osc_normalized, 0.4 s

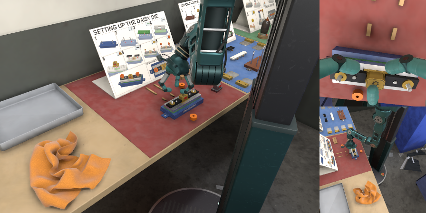R 206 -210 67, 0 0 -100, -78 -63 0, 41, tips 0 -29 136, 25 14 136, -25 14 136. Base. Camera 24 685 656, 22 -78 -59, -96 -29 3

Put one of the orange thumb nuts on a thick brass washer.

[0.011, -0.516, -0.086, -0.005, 0.003, 0.026, 0.44, 0.000, 0.003, 0.006, 0.000, 0.000, 0.000, 0.000, 0.000, 0.000, 0.000, 0.000, 0.000]
